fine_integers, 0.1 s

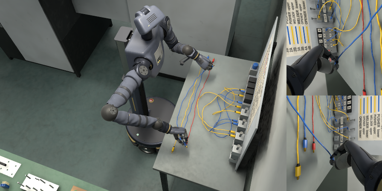R 417 -452 101, 52 -44 -73, 71 69 10, 2, tips 15 34 124, 16 57 126, 7 45 63, -10 43 56, -22 42 51. L 443 151 133, 52 50 -69, -69 72 0, 2, tips 16 -35 124, 17 -58 126, 7 -45 63, -10 -43 56, -22 -42 51. Base. Camera 582 -1163 1689, -27 50 -82, 94 34 -11
41665,-45239,10132,9781,21986,-2586,188,1546,3437,12432,1638,5738,12605,688,4512,6301,-996,4326,5613,-2220,4156,5126,44260,15120,13314,-8808,22000,3777,161,1599,-3472,12426,1652,-5774,12632,693,-4492,6302,-994,-4282,5647,-2220,-4197,5139,0,0,0

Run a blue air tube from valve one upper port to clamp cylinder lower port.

45058,-44217,10071,8078,22472,-1557,0,1687,4853,11951,1873,4157,12007,683,4502,6343,-1003,4344,5589,-2192,4156,5125,45847,14147,14889,-7203,22482,3016,0,1761,-5025,11890,1869,-4222,12073,688,-4489,6341,-1001,-4285,5630,-2191,-4154,5143,18,0,2
